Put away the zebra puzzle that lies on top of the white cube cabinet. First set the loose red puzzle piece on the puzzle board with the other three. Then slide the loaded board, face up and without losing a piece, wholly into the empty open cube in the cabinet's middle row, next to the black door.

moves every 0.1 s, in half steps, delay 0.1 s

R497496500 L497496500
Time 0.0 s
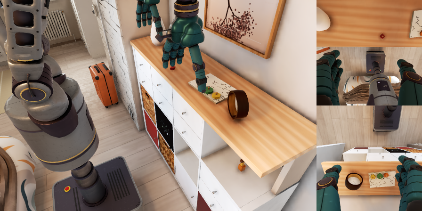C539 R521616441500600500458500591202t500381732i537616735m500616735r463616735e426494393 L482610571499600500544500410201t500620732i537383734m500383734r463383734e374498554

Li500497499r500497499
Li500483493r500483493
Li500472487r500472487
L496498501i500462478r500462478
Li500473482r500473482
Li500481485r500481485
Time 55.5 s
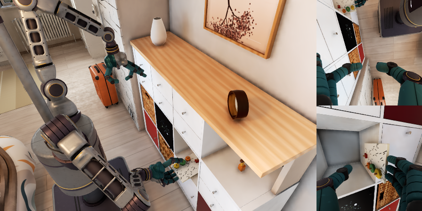C539 R510843478581540542464592481124t500422732i537575735m500575735r463575734e457733360 L420702570506600502405506470044t500537708i537336707m500465711r463336707e323555547

R555492530
R554490529m500500499e519494523
R552484527
R547484524501500502500
R545484521
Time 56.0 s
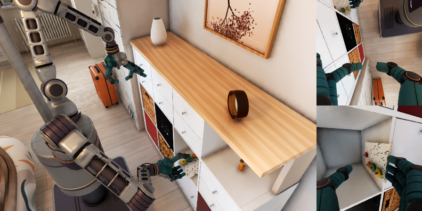C539 R524841486581540542464592481124t500422732i537576735m500575734r463576734e462732366 L420702570506600502405506470044t500537708i537336707m500465711r463336707e323556547

R539490520
R538492519
R532494515
R524496511
R513496507
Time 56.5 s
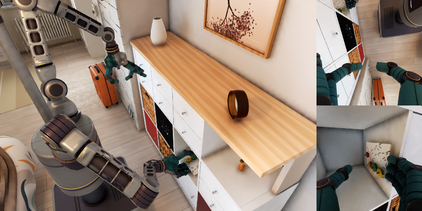C539 R534840490581541542464591482124t500422732i537576735m500575734r463576734e467729371 L420702571506600502405507470044t500537708i537336707m500465711r463336707e323555547

hold
hold
hold
R488494494
R474492487e488506484
R453486476
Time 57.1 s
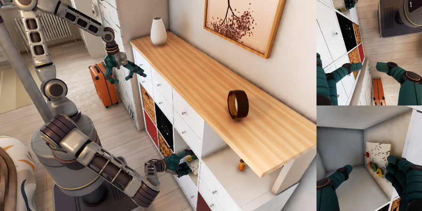C539 R534839491581541542464591482124t500422732i537576735m500575734r463576734e467728372 L420702571506600502405506470044t500537708i537336707m500465711r463336707e323556547

R439482465
R428476455
R425474447e472496446
R424472446e468496444
R424474443e466496445
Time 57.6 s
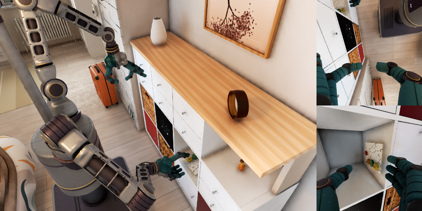C539 R519835481581541542463591481124t500422732i537576735m500575734r463576734e463726361 L420702571506600502405506470044t500537708i537336707m500465711r463336707e323555547

R429472446e469494451
R435476454
R451480465
R469486476
R484492487
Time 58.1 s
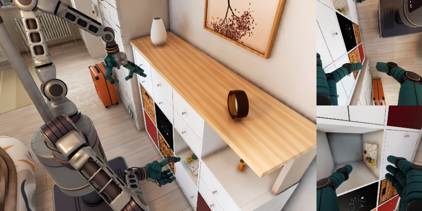C539 R502829469581541542463591481124t500422732i537576735m500575734r463576734e456723349 L420702570506600502405506470044t500537708i537336707m500465711r463336707e323556547

hold
R499498498
hold
hold
hold
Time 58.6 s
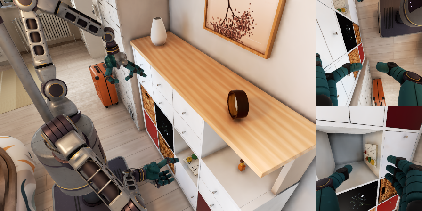C539 R500829467581541542464591482124t500422732i537576735m500575734r463576734e455723348 L420702570506600502405506470044t500537708i537336707m500465711r463336707e323556547

hold
hold
hold
hold
hold
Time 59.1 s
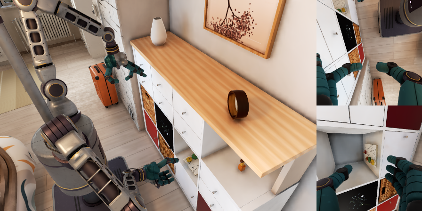C539 R500829467581541542464591482124t500422732i537576735m500575734r463576734e455723348 L420702570506600502405506470044t500537708i537336707m500465711r463336707e323556547

hold
hold
hold
hold
hold
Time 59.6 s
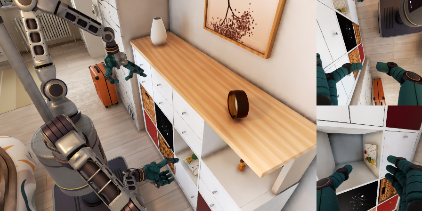C539 R500829467581541542464591482124t500422732i537576735m500575734r463576734e455723348 L420702570506600502405506470044t500537708i537336707m500465711r463336707e323556547

done
